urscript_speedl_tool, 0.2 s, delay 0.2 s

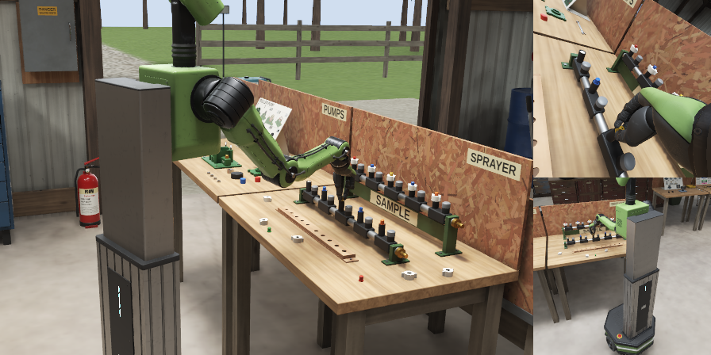R 274 632 2065, 0 100 0, 48 0 88, 4, tips 14 37 124, 23 55 125, 6 57 126, -10 41 59. Base. Camera 743, 0 27 96, 100 -2 0

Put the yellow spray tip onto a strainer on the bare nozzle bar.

speedl(in_tool([0.000, 0.000, 0.000, 0.00, 0.00, 0.00]), a=5)
rq_move(236)
set_thumb([0.001, -0.022, 0.003])
set_index([0.001, 0.018, 0.001])
set_middle([0.000, 0.021, 0.003])
set_ring([0.000, 0.000, 0.000])
set_base([0.000, 0.000, 0.00])
